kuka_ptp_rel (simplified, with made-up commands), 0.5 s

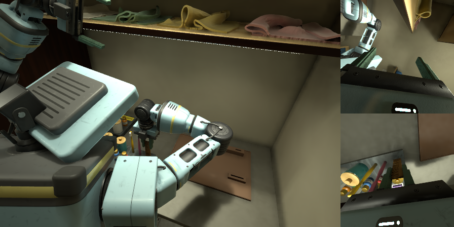R joints 114 54 -83 123 91 -95 91, 422 -228 113, 1 0 -100, -37 -93 0, 27. L joints 143 2 -44 66 -55 72 -102, 355 -129 647, -22 -92 -32, -4 -31 95, 110. Torso joints 414. Base. Camera -202 -317 734, 82 -2 -57, 0 -100 3

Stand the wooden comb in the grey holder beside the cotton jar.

R: PTP_REL {A1 -0.78, A2 -0.08, A3 -0.36, A4 -0.22, A5 -0.82, A6 0.56, A7 -0.20}
R: GRIP(17.1)
L: PTP_REL {A1 -0.01, A2 -0.01, A3 0.00, A4 -0.05, A5 0.01, A6 0.02, A7 -0.04}
